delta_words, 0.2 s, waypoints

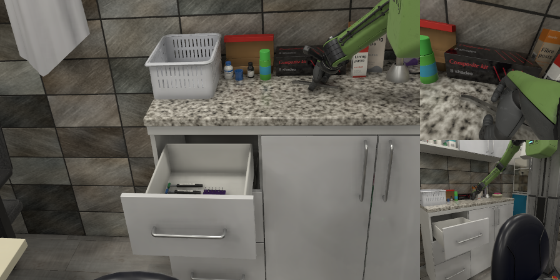R 273 698 1472, -36 91 20, 36 -6 93, 17, tips 17 25 106, 17 70 108, 6 44 74, -10 40 66. Camera 943, -4 51 86, 100 8 0

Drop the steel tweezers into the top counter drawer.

R down 1 away 2 tipaway 0 close 1t499501501i500498500m500500500r500500500
